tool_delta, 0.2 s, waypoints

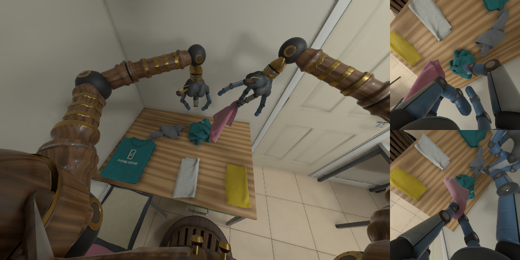R 230 424 544, -41 91 10, 22 -1 97, 0, tips 0 -4 181, 115 0 177, -2 13 182, -116 0 177. L 6 494 598, 0 100 -1, -100 0 7, 62, tips 0 42 179, -26 0 114, 0 -40 178, -55 0 179. Base. Head 11 49. Camera 1673, 0 76 65, 100 0 0

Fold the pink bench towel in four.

R499500500500500500501t500527483i501500500m502460471 L502503498504497495491t500494500i634500566m500504500r409500479 B500500500
